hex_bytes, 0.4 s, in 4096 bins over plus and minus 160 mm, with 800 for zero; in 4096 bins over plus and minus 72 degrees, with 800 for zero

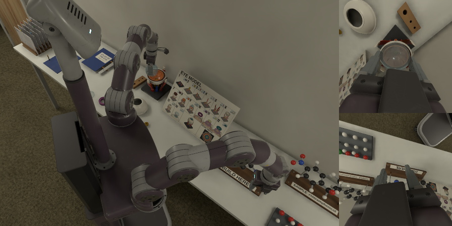R 423 1043 388, 1 100 0, -97 0 24, 52. L -70 1083 1161, -1 100 -1, 11 1 99, 79. Base. Camera 1275, 3 80 60, 100 -4 0

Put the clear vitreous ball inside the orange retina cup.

8008008008008008007246EA83C89A800800800441800800800
